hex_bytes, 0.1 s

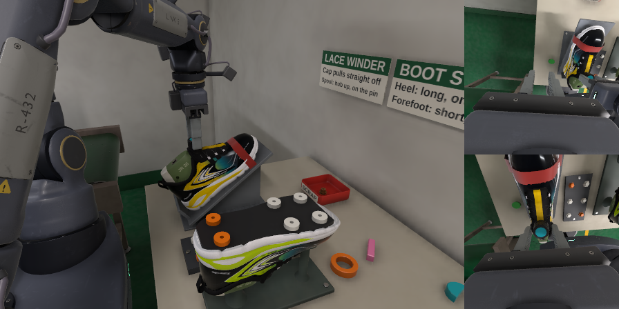R -91 236 582, 0 100 0, 33 0 -94, 42. L -123 145 744, 18 98 6, 33 0 -94, 28. Base. Camera 1247, -1 43 90, 100 2 0

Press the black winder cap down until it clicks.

7FE7F679880480B8009E8800800800800800800BED800800800
